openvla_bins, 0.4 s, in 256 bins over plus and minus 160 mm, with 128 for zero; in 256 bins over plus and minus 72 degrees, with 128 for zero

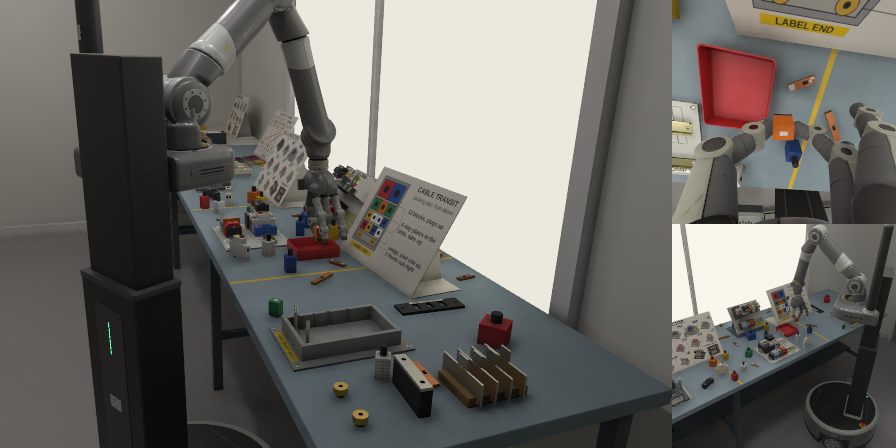R -52 11 1683, 0 97 24, 50 21 -84, 21, tips 0 -24 174, 30 95 177, 0 20 176, -30 95 176. Base. Camera 608, 3 -96 -29

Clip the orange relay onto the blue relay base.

78 108 187 130 73 112 9 128 128 128 128 128 128 128 128 128 128 128 128 128 128 128
